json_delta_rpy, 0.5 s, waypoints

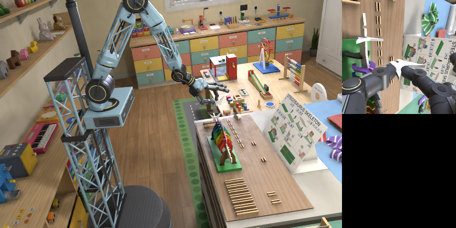R 669 152 296, 67 10 -73, 73 10 68, 5, tips 0 -16 175, 30 95 176, 0 12 178, -30 96 176. Camera 612 -1371 1071, -12 87 -48, 99 7 -12

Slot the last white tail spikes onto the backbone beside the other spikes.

{"arm": {"position": {"x": -24.4, "y": 63.5, "z": -65.0}, "rotation": {"roll": -0.2, "pitch": -0.1, "yaw": 0.6}, "grip": 0.00, "thumb": {"thumb_x": 0.0, "thumb_y": 12.0, "thumb_z": -4.5}, "index": {"index_x": 0.0, "index_y": -0.1, "index_z": 0.1}, "middle": {"middle_x": 0.0, "middle_y": -18.3, "middle_z": -8.4}, "ring": {"ring_x": 0.0, "ring_y": -0.1, "ring_z": 0.1}}}
